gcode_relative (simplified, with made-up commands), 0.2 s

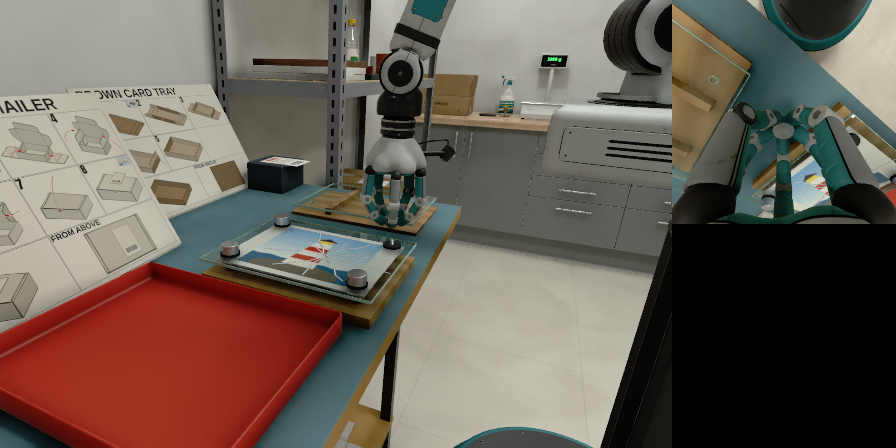R 404 126 59, -1 0 -100, 19 98 0, 21, tips 0 -19 145, 17 -5 145, 10 14 146, -11 15 146, -18 -7 145. Base. Camera 116 820 315, 48 -81 -34, -86 -51 3

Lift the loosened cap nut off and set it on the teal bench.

G91 G1 X0.3 Y-0.1 Z-16.7 A0.0 B-0.3 C-19.7 S6.0
